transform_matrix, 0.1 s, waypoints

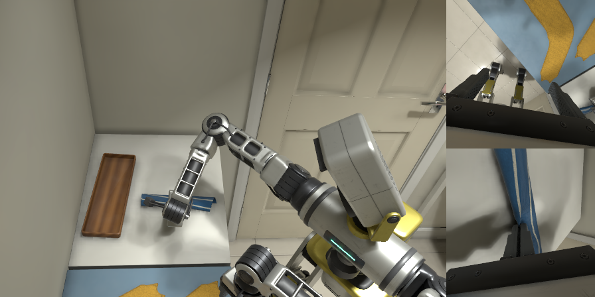R 224 -520 20, -43 -51 -75, -48 -57 67, 3. L 400 -54 252, 0 0 -100, 0 -100 0, 110. Base. Camera 771 169 1170, -52 -49 -70, -74 66 9
right matrix: 0.762 -0.484 -0.431 0.224 -0.648 -0.567 -0.509 -0.520 0.002 0.667 -0.745 0.020; gripper: 0.003
left matrix: 1.000 0.000 0.000 0.400 0.000 -1.000 0.000 -0.054 0.000 0.000 -1.000 0.252; gripper: 0.110
base: 0.000 0.000 0.000

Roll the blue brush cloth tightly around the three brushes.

right matrix: 0.762 -0.481 -0.434 0.224 -0.648 -0.565 -0.511 -0.520 0.000 0.670 -0.742 0.018; gripper: 0.014
left matrix: 1.000 0.000 0.000 0.400 0.000 -1.000 0.000 -0.054 0.000 0.000 -1.000 0.253
